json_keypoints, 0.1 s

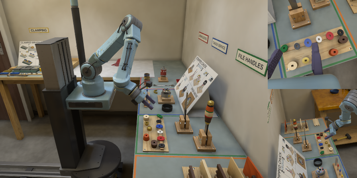R 448 -353 140, 75 -22 -62, -17 -98 14, 72. Base. Camera 419 -1148 592, -6 91 -41, 100 6 -2
{"arm": {"points": [358.1, -326.6, 215.0, 456.3, -308.1, 134.1, 440.5, -397.9, 146.7]}, "base": [0.0, 0.0, 0.000]}

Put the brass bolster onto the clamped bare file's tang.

{"arm": {"points": [346.8, -333.9, 207.9, 445.1, -307.3, 129.5, 434.7, -398.2, 139.7]}, "base": [0.1, 0.0, 0.000]}
